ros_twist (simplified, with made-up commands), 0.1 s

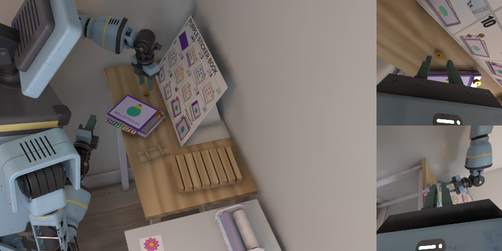R 341 108 889, 67 74 3, 5 -8 100, 12. L 604 185 877, 0 0 -100, 19 -98 0, 38. Base. Camera -68 -1040 2154, 40 55 -73, 83 -55 4

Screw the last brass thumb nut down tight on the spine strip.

right_twist: {linear: {x: 0.000, y: 0.000, z: 0.000}, angular: {x: 0.00, y: 0.00, z: 0.00}}
right_gripper: {position: 0.012}
left_twist: {linear: {x: 0.000, y: 0.001, z: -0.022}, angular: {x: 0.00, y: 0.00, z: -0.03}}
left_gripper: {position: 0.038}
cmd_vel: {linear: {x: 0.000, y: 0.000}, angular: {z: 0.00}}
